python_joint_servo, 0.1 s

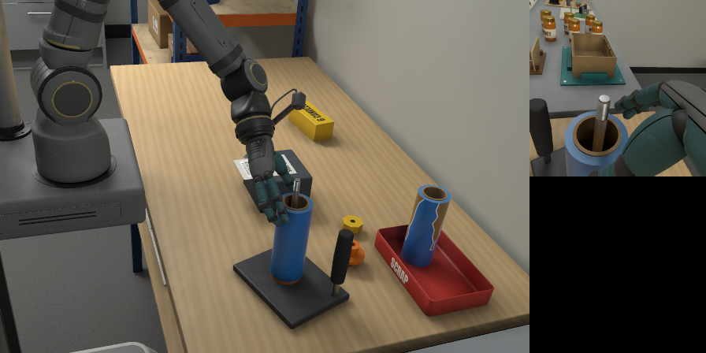R joints -9 11 -30 130 110 -43 -8, 382 -258 167, 47 -33 -82, -56 -83 1, 80, tips 13 -6 104, 20 86 105, 6 86 105. Torso joints 573. Base. Camera 71 -968 707, 30 79 -54, 95 -30 8
arm.servo_j([-0.165, 0.184, -0.530, 2.274, 1.920, -0.745, -0.146])
arm.gripper.move(0.080)
arm.move_thumb(0.013, -0.006, 0.104)
arm.move_index(0.020, 0.086, 0.105)
arm.move_middle(0.006, 0.086, 0.105)
torso.move(0.573)
base.move(0.000, 0.000, 0.000)

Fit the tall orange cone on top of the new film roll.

arm.servo_j([-0.204, -0.016, -0.501, 2.317, 1.993, -0.897, -0.293])
arm.move_thumb(0.013, -0.007, 0.104)
